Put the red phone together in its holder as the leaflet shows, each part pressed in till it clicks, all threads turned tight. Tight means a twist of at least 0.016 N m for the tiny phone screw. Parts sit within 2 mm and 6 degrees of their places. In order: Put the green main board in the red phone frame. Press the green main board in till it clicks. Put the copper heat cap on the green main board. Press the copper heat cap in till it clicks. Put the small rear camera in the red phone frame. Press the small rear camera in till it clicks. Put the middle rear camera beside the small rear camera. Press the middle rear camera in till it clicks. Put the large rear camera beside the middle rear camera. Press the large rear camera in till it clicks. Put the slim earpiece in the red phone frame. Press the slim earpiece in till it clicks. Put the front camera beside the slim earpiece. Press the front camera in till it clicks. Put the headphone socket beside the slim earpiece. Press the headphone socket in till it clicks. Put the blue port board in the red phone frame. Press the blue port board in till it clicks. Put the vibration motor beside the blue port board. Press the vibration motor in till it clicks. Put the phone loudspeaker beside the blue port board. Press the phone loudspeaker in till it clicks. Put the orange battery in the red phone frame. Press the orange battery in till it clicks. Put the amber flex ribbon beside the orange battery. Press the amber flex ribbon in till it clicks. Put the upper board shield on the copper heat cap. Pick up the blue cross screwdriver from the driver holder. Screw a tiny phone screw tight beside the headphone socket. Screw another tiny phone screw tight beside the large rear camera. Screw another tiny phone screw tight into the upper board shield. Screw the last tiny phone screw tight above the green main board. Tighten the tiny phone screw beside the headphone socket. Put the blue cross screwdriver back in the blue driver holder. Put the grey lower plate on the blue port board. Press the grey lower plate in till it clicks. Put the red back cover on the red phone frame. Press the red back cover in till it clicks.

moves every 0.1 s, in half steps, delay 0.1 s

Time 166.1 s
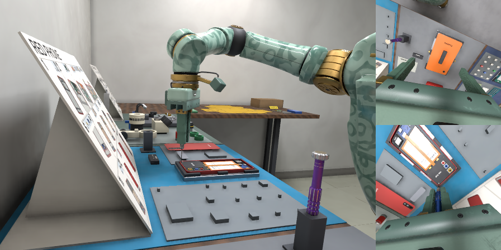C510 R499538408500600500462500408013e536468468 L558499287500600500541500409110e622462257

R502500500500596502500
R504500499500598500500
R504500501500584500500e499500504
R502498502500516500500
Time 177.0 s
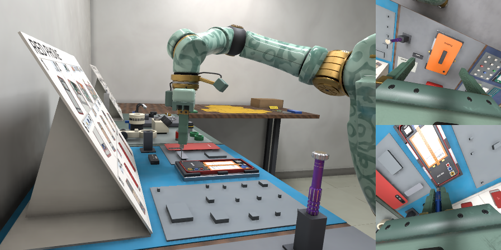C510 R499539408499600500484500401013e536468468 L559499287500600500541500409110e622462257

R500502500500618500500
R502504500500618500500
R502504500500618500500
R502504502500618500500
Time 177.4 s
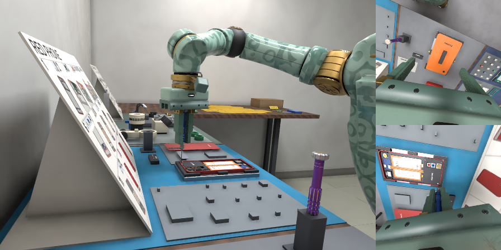C510 R499539407499600500414500449013e535469468 L559499287500600500541500409110e622462257

R502504502500618500500e501506506
R504504501498618500500
R504504501500618500500
R502504502500618498500
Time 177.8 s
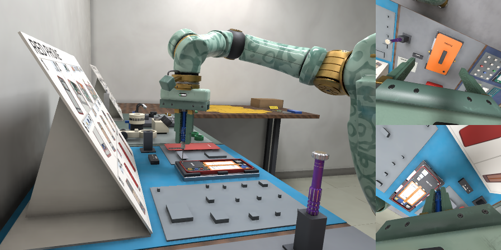C510 R499539408499600500406499534013e535471469 L559499287500600500541500409110e622462257

R502504500500618498500
R502504500500618498500e498508500
R504504499500618498500
R504504499498618500500
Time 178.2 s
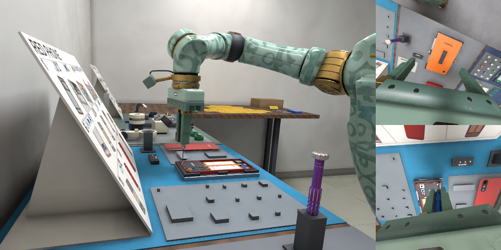C510 R499539408499600500467499594013e535473469 L559498287500600500541500409110e622462257

R504504497498618500500
R504504497498618498500e498508500
R503504495498618498500
R503504493496618499500
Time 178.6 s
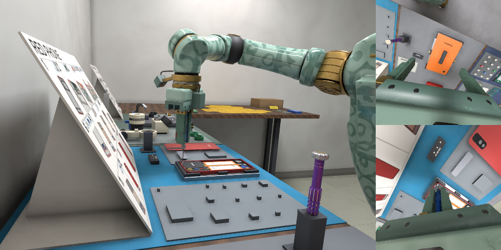C510 R499539408499600501552499585013e535474469 L559499287500600500541500409110e622462257

R501504494496618499500
R501504494494618501500
R501504494496618501500
R499504494494618501500e501512506
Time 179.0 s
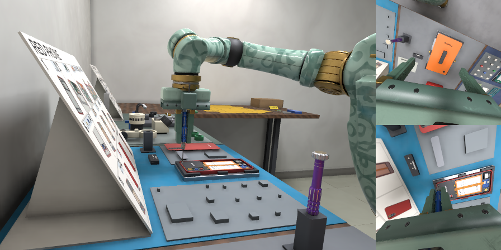C510 R499539408499600502599500514013e534477469 L559498287500600500541500409110e622462257

R499504494494610501500
R499504494496568501500
R499504494496524501500
hold
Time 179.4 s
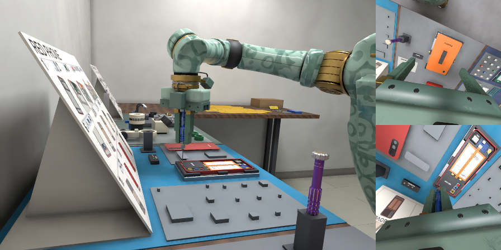C510 R499539408500600502588501452013e534478469 L559498287500600500541500409110e622462257

hold
R499498494
R499494494496494501500
R499492494496472501500
R499492494494446503500
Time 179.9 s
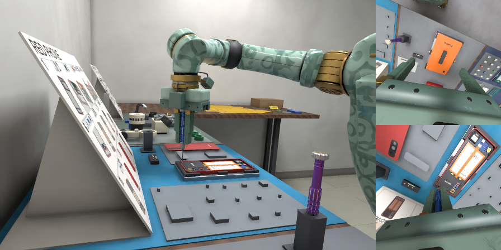C510 R499539408501600502588500452013e534478469 L558499287500600500541500409110e622462257

R499494496494420503500
R499494496496402501500
R501494494496396501500
R501496496496394501500e502486498
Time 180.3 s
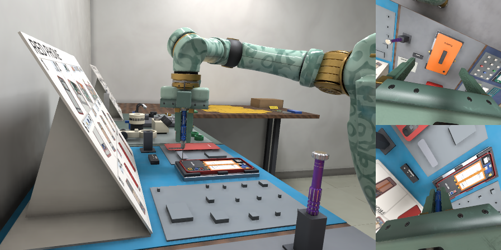C510 R499538408500600501600500504013e534477470 L559498287500600500541500409110e622462257

R501496496496392501500
R501494496498392498500
R503496495498392498500
R504496497498394500500
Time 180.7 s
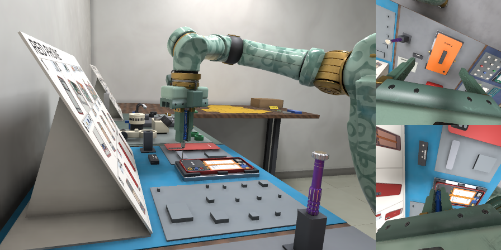C510 R499537408500600501569499573013e534474469 L558498287500600500541500409110e622462257

R504496497496394501500
R504496499498392498500
R500496502500394500500e502488498
R500496500500396500500
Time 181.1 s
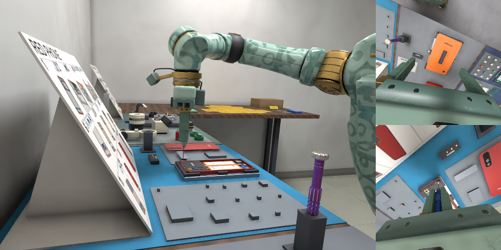C510 R500537408500600500496500600013e535473470 L559498286500600500541500409110e622462257

R502498500500396500500
R500496502500396500500
R500496502500396500500
R500498500500396500500e500486498
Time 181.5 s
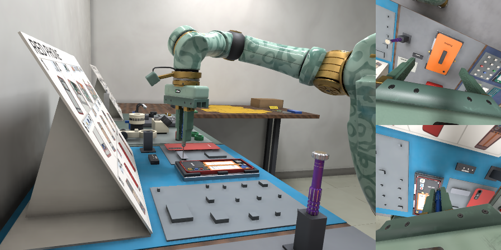C510 R499537408500600500427500569013e535471469 L559499287500600500541500409110e622462257

R500498500500396500500
R500496500500396500500
R500496502500396500500
R500496502500396500500
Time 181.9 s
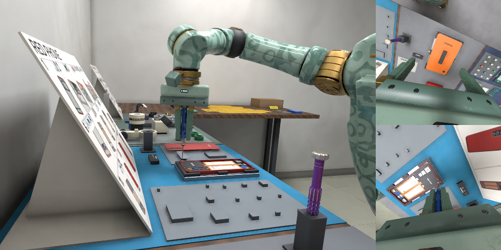C510 R499536408500600500400500498013e536469469 L559499287500600500541500409110e622462257

R502496500500396500500
R502498500500396500500
R500498500500396500500e501490496
R500498500500398500500
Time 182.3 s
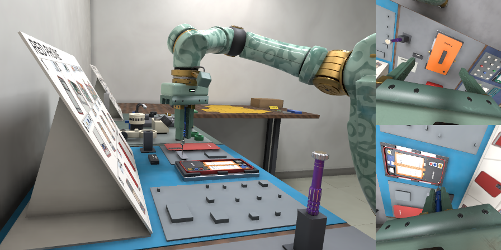C510 R499536408500600500431500428013e536468469 L559499287500600500541500409110e622462257

R502496500500412500500
R502498500500434500500
R500498500500462500500
hold
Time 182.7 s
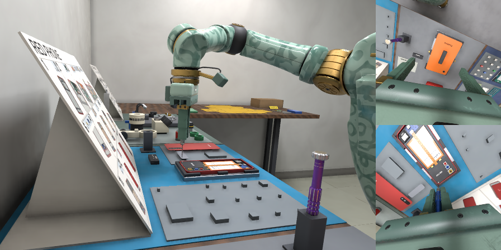C510 R499536408500600500488500401013e536467468 L558499287500600500541500409110e622462257

hold
hold
R502506500
R502514500500506500500
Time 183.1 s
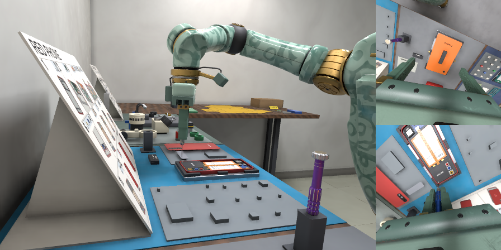C510 R499536408500600500494500400013e536467468 L558499287500600500541500409110e622462257

R502512502500536500500
R500506502500570500500
R500502502500584500500
R500502500500586502500e502500500
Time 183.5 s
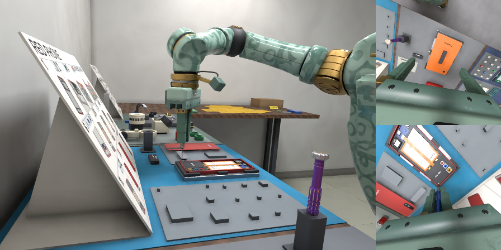C510 R499538408500600500460500408013e536468468 L559498287500600500541500409110e622462257

R502500500500588502500
R502500500500588500500
R502500500500588500500
R502502500500576500500
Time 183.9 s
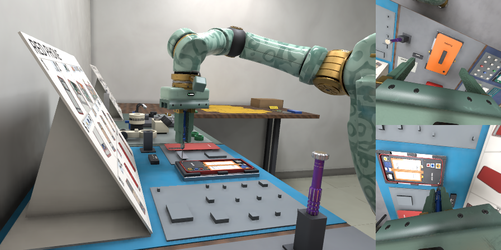C510 R499538408500600500412500452013e535469468 L559499287500600500541500409110e622462257

R502502502500510500500
R502502502498440500500
R500502502500408500500
R500502502500402498500
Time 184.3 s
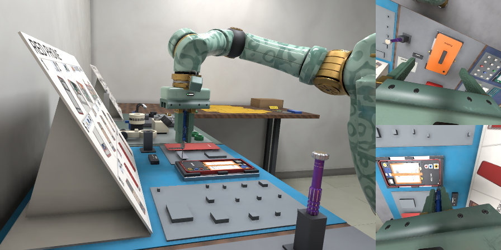C510 R499538408499600500416499446013e536470469 L559499287500600500541500409110e622462257

R500502500502400498500
R500502500500400500500e501490494
R500502500500400500500
R502502500500406500500
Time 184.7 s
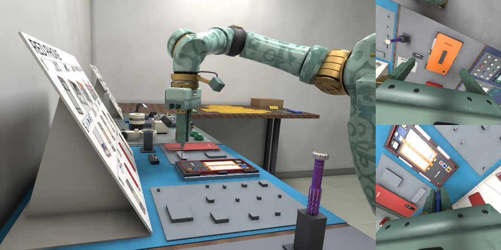C510 R499538408500600499473499404013e536468468 L559498287500600500541500409110e622462257

R502502500500440500500
hold
hold
hold
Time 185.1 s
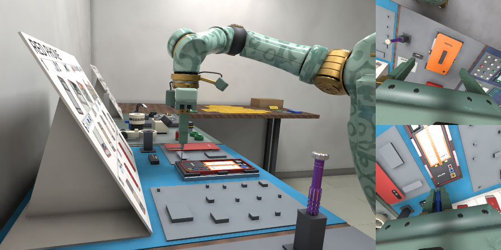C510 R499538407499600500508500400013e536467468 L559499287500600500541500409110e622462257

R502502502500548500500
R503504504500596500500
R500504502500616498500
R500506502500618498500e496506499
